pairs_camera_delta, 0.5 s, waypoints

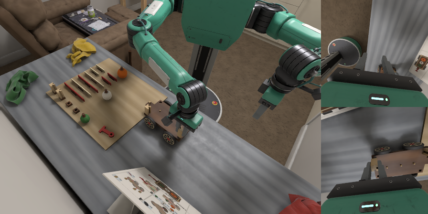R 80 92 726, -6 63 78, -75 -54 38, 19. L 346 14 654, -8 63 78, -66 55 -51, 46. Camera 724, 6 -63 -78

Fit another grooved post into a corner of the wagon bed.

R: position x=-2 y=+0 z=+0 grip=-19 | L: position x=+0 y=+0 z=+0
